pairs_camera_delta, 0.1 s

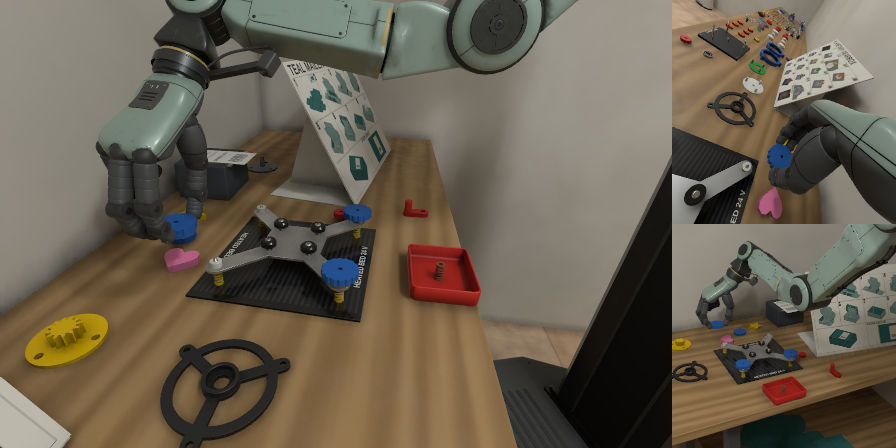R -198 -7 438, -4 88 48, -36 44 -82, 39, tips 20 26 148, 31 83 149, 9 84 149, -13 51 67. Camera 317, 2 -88 -48

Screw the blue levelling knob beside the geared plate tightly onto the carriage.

position x=+28 y=-4 z=+4 rotation rx=+0.1 ry=-9.8 rz=-6.1 grip=-15 thumb thumb_x=+1 thumb_y=+18 thumb_z=-4 index index_x=-1 index_y=-8 index_z=-2 middle middle_x=+0 middle_y=-10 middle_z=-3 ring ring_x=+0 ring_y=+0 ring_z=+0
